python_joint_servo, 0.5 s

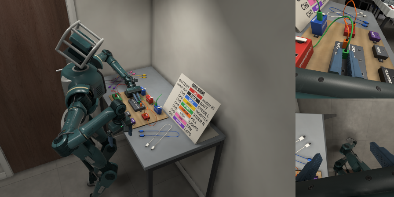R joints 113 102 -89 129 -78 111 -97, 259 -417 204, -1 1 -100, -81 -58 0, 110. L joints 50 73 -85 121 -31 16 -93, 380 131 53, 32 -87 -37, -94 -34 1, 13. Torso joints 393. Base. Camera 321 -1362 1109, 7 82 -57, 100 -9 -1
right.servo_j([1.981, 1.783, -1.562, 2.253, -1.362, 1.944, -1.685])
right.gripper.move(0.110)
left.servo_j([0.871, 1.281, -1.481, 2.114, -0.546, 0.279, -1.624])
left.gripper.move(0.013)
torso.move(0.393)
base.move(0.000, 0.000, 0.000)

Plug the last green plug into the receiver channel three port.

right.servo_j([1.982, 1.783, -1.561, 2.252, -1.361, 1.945, -1.684])
left.servo_j([0.887, 1.277, -1.495, 2.111, -0.561, 0.279, -1.606])
left.gripper.move(0.025)
